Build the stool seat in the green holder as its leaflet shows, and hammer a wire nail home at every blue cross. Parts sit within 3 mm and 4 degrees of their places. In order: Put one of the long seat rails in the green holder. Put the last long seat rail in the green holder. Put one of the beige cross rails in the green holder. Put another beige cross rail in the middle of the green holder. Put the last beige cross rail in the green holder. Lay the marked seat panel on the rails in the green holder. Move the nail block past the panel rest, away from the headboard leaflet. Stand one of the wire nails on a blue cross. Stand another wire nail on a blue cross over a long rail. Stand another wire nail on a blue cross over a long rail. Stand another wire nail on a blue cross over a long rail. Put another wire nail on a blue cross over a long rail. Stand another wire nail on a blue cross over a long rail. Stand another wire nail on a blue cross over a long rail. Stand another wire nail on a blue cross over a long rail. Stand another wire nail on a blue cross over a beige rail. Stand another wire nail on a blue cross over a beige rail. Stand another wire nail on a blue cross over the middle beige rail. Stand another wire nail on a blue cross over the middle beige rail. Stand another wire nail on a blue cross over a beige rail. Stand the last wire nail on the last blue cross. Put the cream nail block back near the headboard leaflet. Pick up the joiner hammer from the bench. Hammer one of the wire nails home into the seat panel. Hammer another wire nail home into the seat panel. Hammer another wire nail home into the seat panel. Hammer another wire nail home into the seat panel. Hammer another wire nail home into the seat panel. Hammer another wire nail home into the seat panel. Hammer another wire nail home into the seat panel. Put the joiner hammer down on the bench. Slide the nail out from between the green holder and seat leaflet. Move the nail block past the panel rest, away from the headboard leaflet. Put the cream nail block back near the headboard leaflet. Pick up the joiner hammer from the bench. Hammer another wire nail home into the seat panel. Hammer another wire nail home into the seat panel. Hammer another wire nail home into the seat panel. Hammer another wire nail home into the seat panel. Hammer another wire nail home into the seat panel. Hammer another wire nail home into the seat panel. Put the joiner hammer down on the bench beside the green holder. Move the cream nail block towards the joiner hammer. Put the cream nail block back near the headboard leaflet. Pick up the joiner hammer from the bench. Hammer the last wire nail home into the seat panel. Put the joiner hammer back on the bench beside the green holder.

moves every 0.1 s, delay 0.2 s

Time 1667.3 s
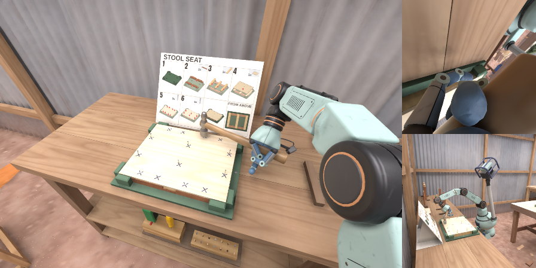C541 R537603333458572445467431435026t500499636i485489579m538478558e557545283 E516541

R502577495477502486500
R499475505506499505500
R499423504518499510500
R500504497496501496500
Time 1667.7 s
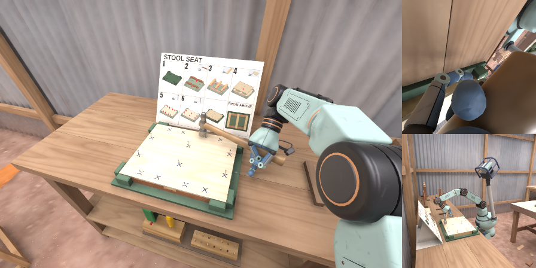C541 R537607332460571442466430437027t500499636i485490579m539478559e557546284 E516541

R503587492474502483500
R500525501492500496500
R499419507521499513500
R498462499505499502500
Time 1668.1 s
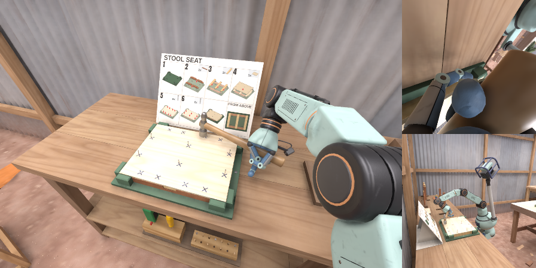C541 R536610332461570441465429439027t500499636i485490579m539477562e556547284 E516541

R502572491477501484500m444528459
R501564497481501488500
R498450507514499509500i529523442
R498432502515499508500
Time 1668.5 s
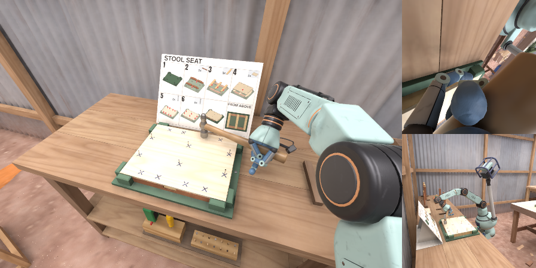C541 R536610332462569439464428441027t500499636i484490578m539477563e556546283 E516541

R501526495490500492500
R503585493475502484500
R499501503499500500500
R499418505521498512500
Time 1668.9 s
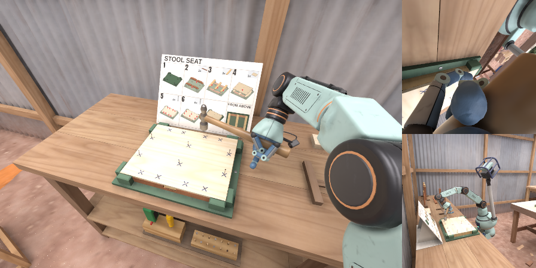C541 R537607332462571440463429439027t500499636i485490579m539478559e557542282 E516541

R499482499500499499500
R503585491474502483500
R501546499486501492500
R498430507519499512500
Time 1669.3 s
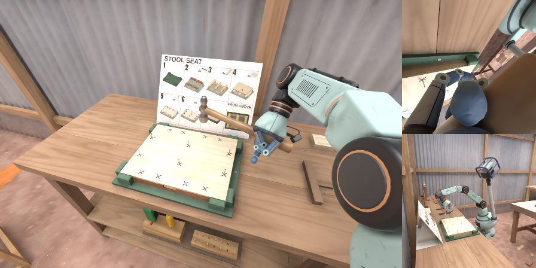C541 R537601333460573444466432435027t500499636i485489579m539478558e557540280 E516541

R498445500510499505500
R502551493483501488500
R502578496477502486500
R499475505507499505500
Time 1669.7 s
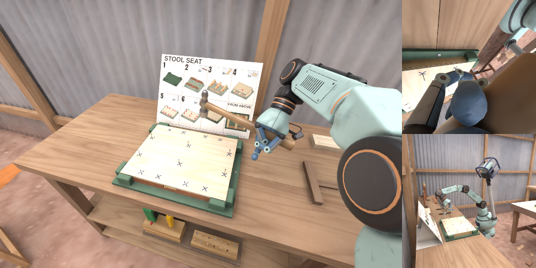C541 R537596334458574448468434432027t500499636i485489579m539478559e557538280 E516541

R499423503518498510500
R500502497496500496500
R503588492474503483500
R500524501492501496500
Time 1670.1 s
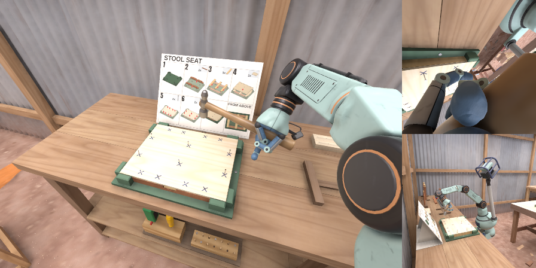C541 R536591334456575451471436429027t500499636i485489579m539478559e558538279 E516541

R499419507522498513500m444529456
R498463500506499502500
R503571491477502484500
R501564497481501488500
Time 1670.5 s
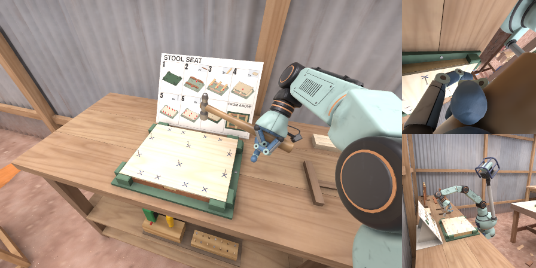C541 R536590334455576453472437427027t500499636i484489579m539477559e558539279 E516541

R498448507515498510500
R498432501514498508500
R501526495490500492500
R502585494475502484500
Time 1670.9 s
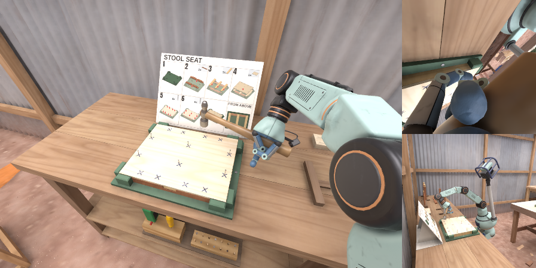C541 R536593334456575451470436429027t500499636i485489579m539477559e557541280 E516541

R499501503499500500500
R499418505521499512500
R499481499501500500500
R504584491474502483500
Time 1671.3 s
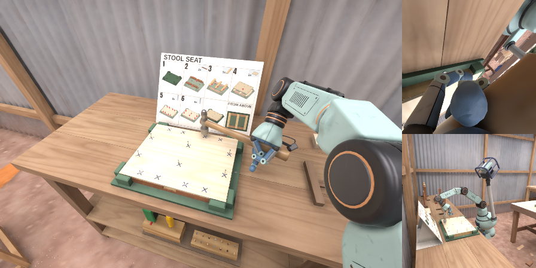C541 R536598333457574448469434432027t500499636i484489579m539477559e557543282 E516541

R501546499486501492500
R498429508520499512500
R497445500510498505500
R502553492482501487500
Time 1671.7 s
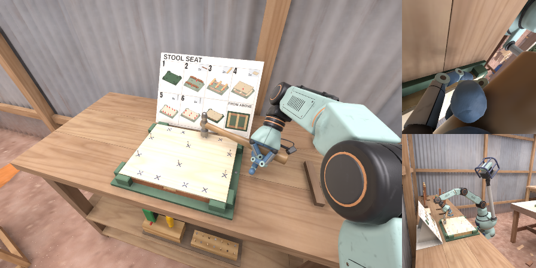C541 R537603333458572445467432435027t500499636i485489579m539477559e557545282 E516541

R502578496477502486500
R499475505507499505500
R499423503518498510500
R500501497496500496500
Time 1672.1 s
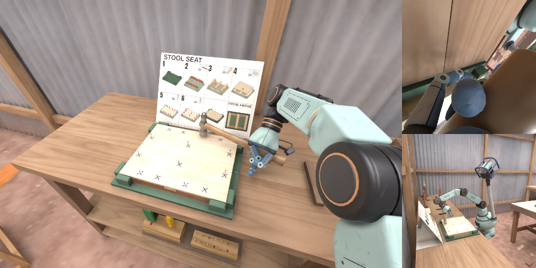C541 R537608332460571442465430438027t500499636i484489579m539477560e557546284 E516541

R504592492473503482500
R501548500486502492500
R501462506509500506500m443529455
R498458504505499503500
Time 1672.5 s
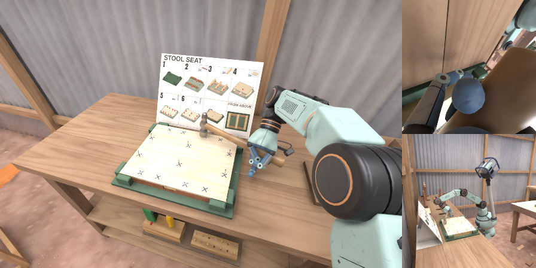C541 R537611332461570440464428440028t500499636i484490579m540477564e556548285 E516541

R500484502501500500500
R500503500498501498500
R500505500498500499500
R501502500499500500500
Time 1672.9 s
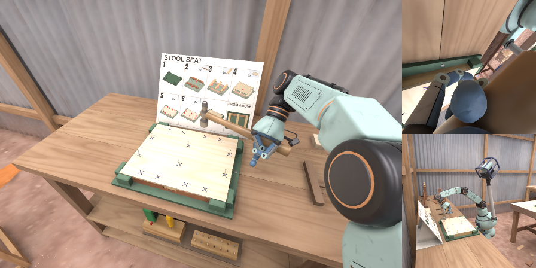C541 R537599334459573445466432435027t500499636i485489579m539477559e557543282 E516541

R501500500
hold
R500499500503500502500
hold
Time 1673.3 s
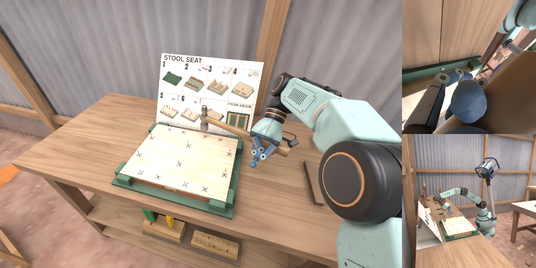C541 R537601334460571443465430438027t500499636i485489579m539477559e557545283 E516541

hold
R501498501503500502500
hold
Ri529523442
hold
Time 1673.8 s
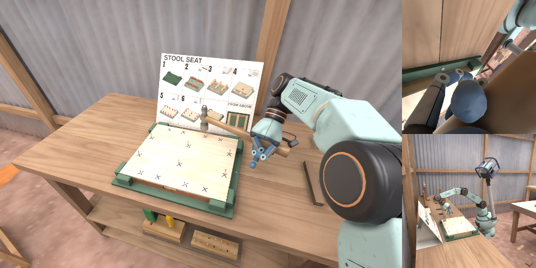C541 R537601334460572443465430437027t500499636i485489579m539477559e557545283 E516541

R500493501505500503500
R498465502513498508500
R497450502516497511500
R500518495497500498500
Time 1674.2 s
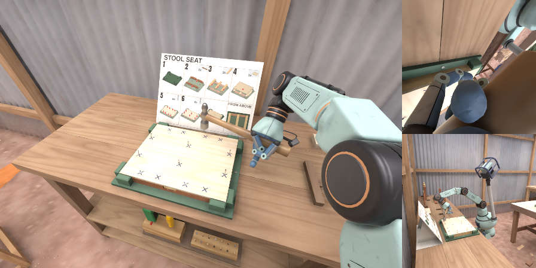C541 R537600334459572444466431436027t500499636i485489579m539477559e557544282 E516541

R503599490474503484500
R501547497488501493500
R499429507520498512500
R497445501511498505500
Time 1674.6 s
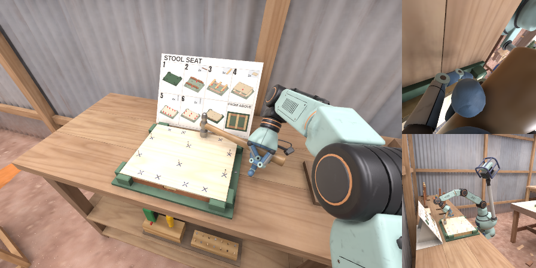C541 R536611332461569439465427441028t500499636i484490578m539477563e556548285 E516541

R501552493483501488500
R501577495477502486500
R499475504507499505500
R499423503518499510500
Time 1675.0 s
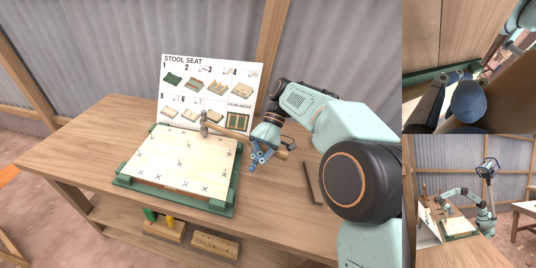C541 R536609332462569439464428440028t500499636i484490578m539477562e557545283 E516541

R500502497496500496500
R502588492474502483500
R500524501492501496500
R499419507522499513500
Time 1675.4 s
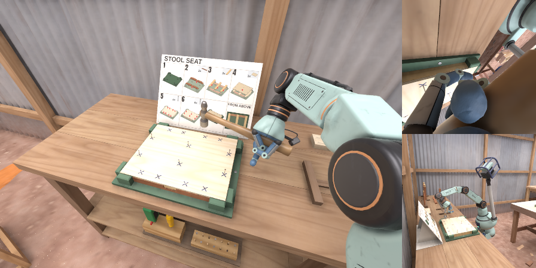C541 R537604333461572442465430437027t500499636i484489579m539477559e557541281 E516541

R498462500506499503500
R502572491477501485500
R501564497481501488500
R498448507514499509500
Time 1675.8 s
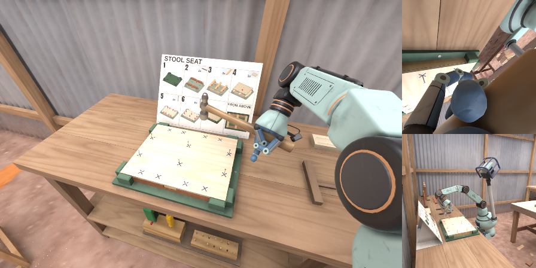C541 R536593334456575451471436429027t500499636i484489579m539477559e557539280 E516541

R498432502514499508500
R501526495490500493500
R503591494474502483500
R501528503492501496500
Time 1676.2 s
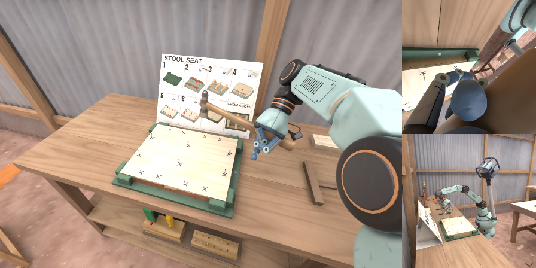C541 R536594334456574450470435430028t500499636i484489579m540477560e558539280 E516541

R501457505510501505500
R498463504504500502500
R499490502
R500505500497500498500
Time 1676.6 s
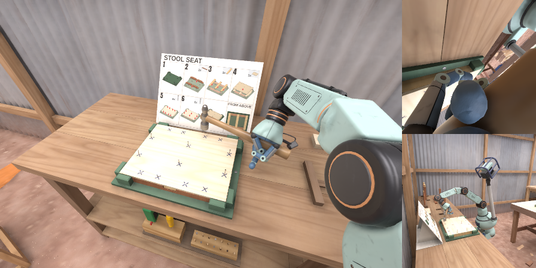C541 R536599334457573447468433433028t500499636i485489579m540477559e558543282 E516541

R501504499497500498500
hold
hold
R500499500
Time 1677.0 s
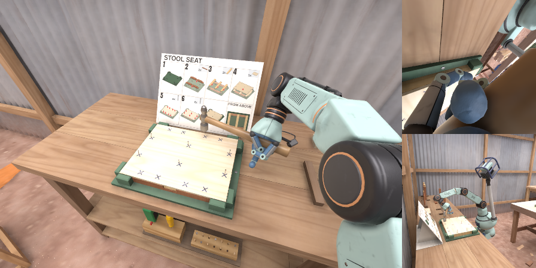C541 R536601334460571443466430437028t500499636i485489579m540477559e557545283 E516541

R500499500503500502500
hold
hold
hold
R500491500
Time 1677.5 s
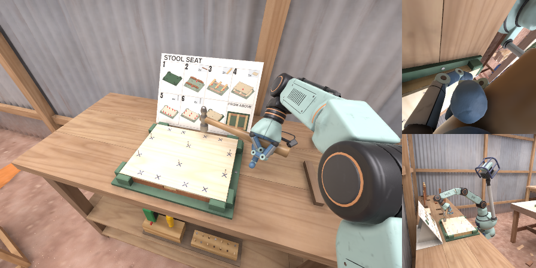C541 R536601334460571443466430437028t500499636i485489579m540477559e557545283 E516541

R500488500503501502500
R500492500
hold
Rm443529459
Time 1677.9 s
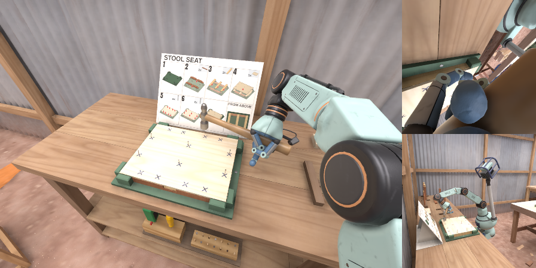C541 R536598334459572443465430437028t500499636i485489579m540477559e557544283 E516541

hold
R501498500
R506493500503504502500
R516481499502515502500
R527467497501527502500
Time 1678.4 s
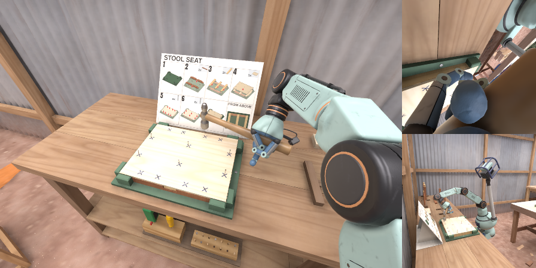C541 R537598333459571444465430437028t500499636i485489579m540477559e557544283 E516541

R533459496500533502500
R529461495500531503500
R518474496501520503500m444530459
R507488498502508502500
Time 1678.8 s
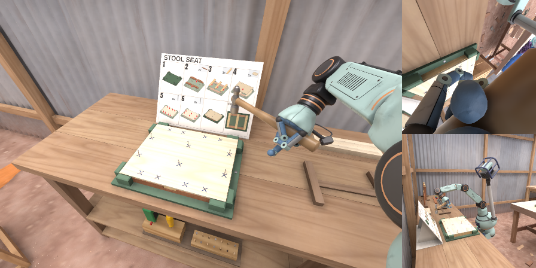C541 R547584333439570463444429458028t500499636i484489579m540477559e564535274 E516541

hold
hold
hold
R501499501503500499500
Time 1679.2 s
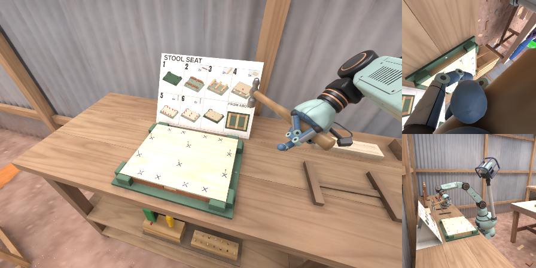C541 R550579332433568470440427466028t500499636i484489578m540477559e567530268 E516541

B499502500
R500499500 B496505500
B493509500
B490513500
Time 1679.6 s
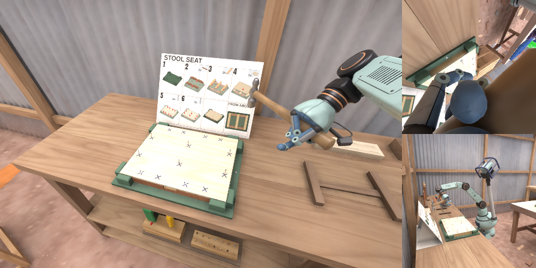C541 R550580332434569470440428466028t500499636i484489578m540477559e567530268 E516541

Ri529522442 B488517500
B486520500
B483524500
B481526500
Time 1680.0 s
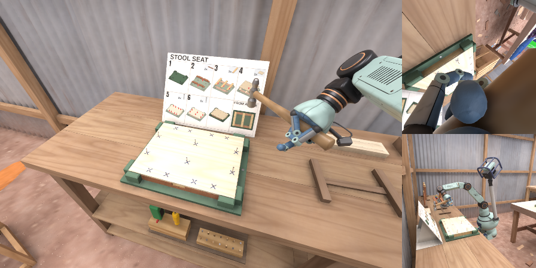C541 R550580332434569470440428466028t500499636i484489578m540477559e568530268 E516541

B479529500
B478531500
B476533500
B475535500
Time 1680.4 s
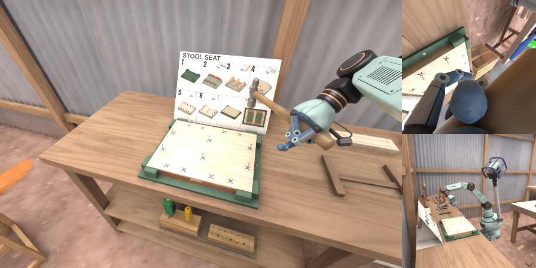C541 R550580332434569470440428466028t500499636i484489578m540477559e569530269 E516541

B473537500
B473537500
B473538500
B473538500
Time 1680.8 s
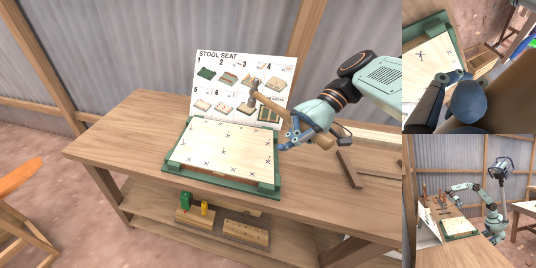C541 R550580332434569470440428466028t500499636i484489579m540477559e569530269 E516541

B472538500
B472538500
B474536501
B474535501
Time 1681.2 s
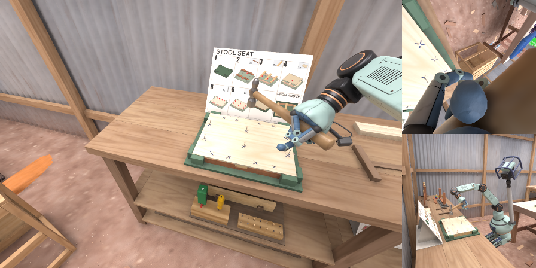C541 R550580332434569470440428466028t500499636i484489579m540477559e569530269 E516541

B475534500
B477532500
B479530500
R501499501503500500500 B481527500
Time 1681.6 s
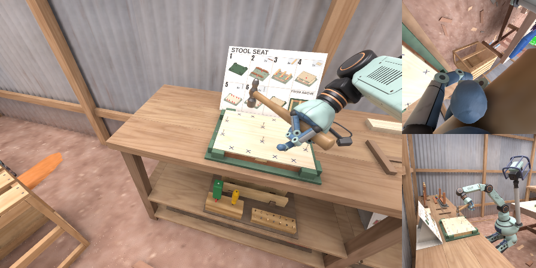C541 R550580332434569470440428466028t500499636i484489578m540477559e569530269 E516541

Rt500501500 B482524500
Rt500501499 B485521500
B487518500
Rt500501499 B490514500
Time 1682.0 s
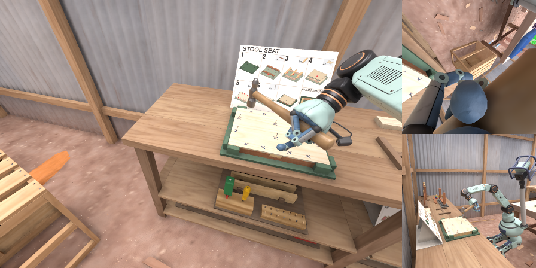C541 R550580332434569470440428466027t500500636i484489579m540477559e568530268 E516541

Rt500501499 B492510500
Rt500499501 B495507500
hold
Ri530522442
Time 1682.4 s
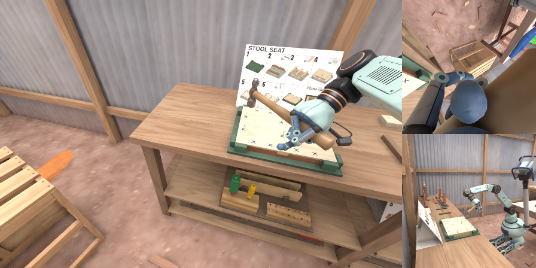C541 R550580332434569470440428466028t500501634i484489579m540477559e567530268 E516541

Rm443529459
hold
hold
R498504502
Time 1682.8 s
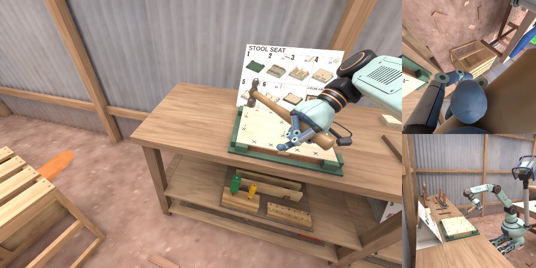C541 R550580332434569470440428466027t500499636i484489579m540477559e567530268 E516541

R496510504t500500501
R497518504
R500523502t500501500
R501522500t500500499
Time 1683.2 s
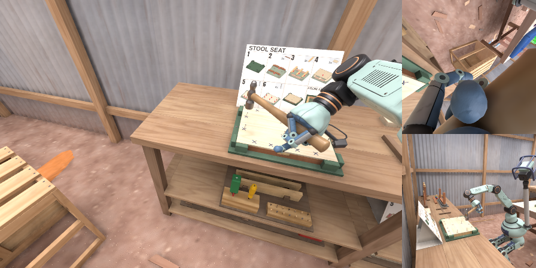C541 R549583333434569470440428466027t500500636i484489579m540477559e567531269 E516541

R501516500
R500508500t500500499
Rt500501499
Rt500502498m444530459
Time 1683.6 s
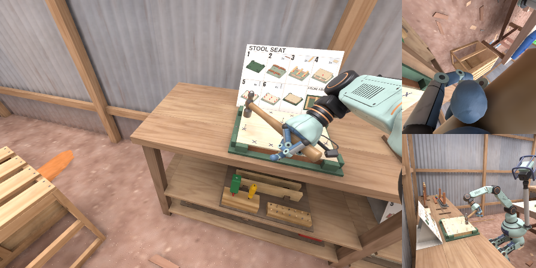C541 R549592334434569470440428466027t500500636i484489579m540477559e567532270 E516541

Rt500499501
E498499
E481494
E452487
Rt500502499 E422479
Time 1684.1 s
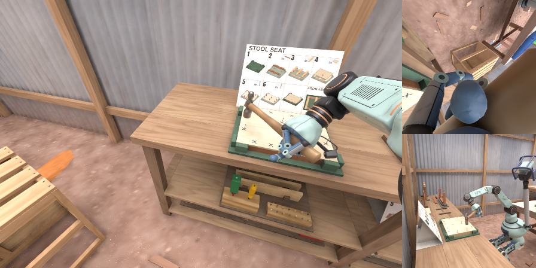C541 R549592334434569470440428466027t500500635i484489578m539477559e567532270 E516541

Rt500501499 E404474
E406474
E429481
Rt500501499
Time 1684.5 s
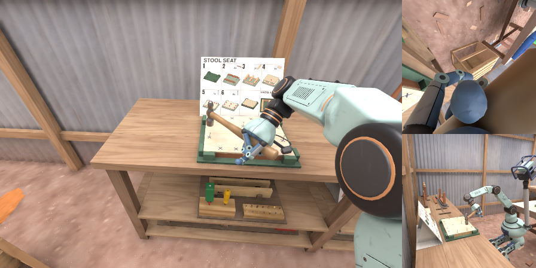C537 R519594342445569453451428451027t500500635i484489578m539477559e554534286 E500537

hold
Rt500501499
hold
hold
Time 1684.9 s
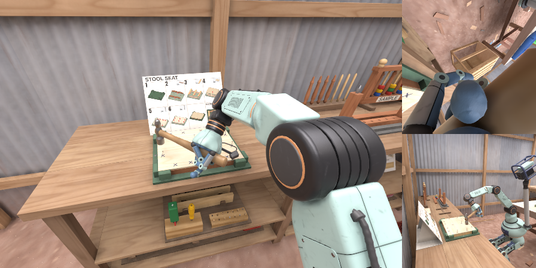C533 R491595342458569442464428441028t500501634i484489578m539477559e538535296 E487533

hold
Rt500500501
R502502501
R503507502502498501500t500499501
R503510503t500498501
R502511503502498501500
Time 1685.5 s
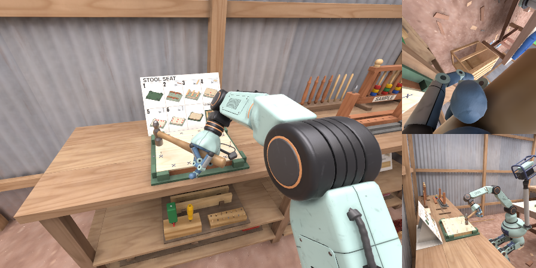C533 R491596343458569441465428440028t500501635i484489578m539477559e538535296 E486533

R502508502t500499501
R501504501
hold
R501498500
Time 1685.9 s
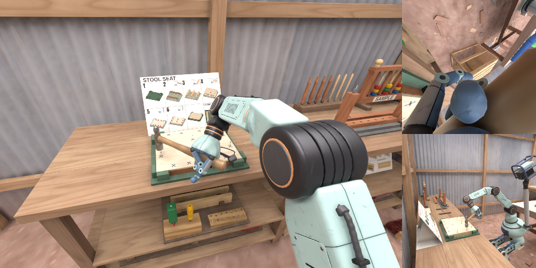C533 R492601343460569439466428440028t500499636i484489578m539477559e538538299 E486533

hold
hold
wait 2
R504452504520496514500
R507424505531494523500t500501499
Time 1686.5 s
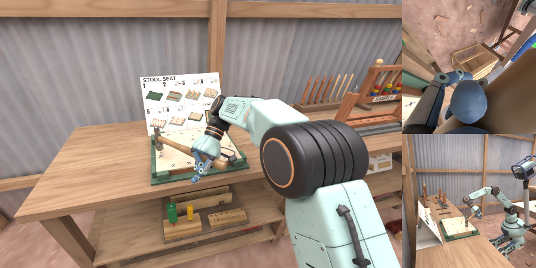C533 R492601343460569440466428440027t500500636i484489578m539477559e538538299 E486533

R503497497509499507500
R495593494479505485500t500501499
R495547501489502493500t500501499
R504424506522496516500t500501498i529522442
